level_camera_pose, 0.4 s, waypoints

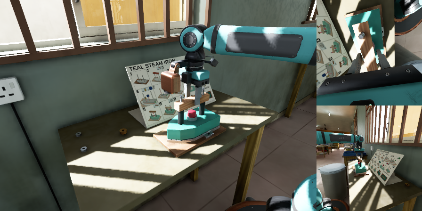R 120 287 620, 0 100 0, 56 0 -83, 43. Camera 448, -2 44 90, 100 5 0
R530572405500600500556500417043

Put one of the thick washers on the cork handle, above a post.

R524557404500600500556500417043
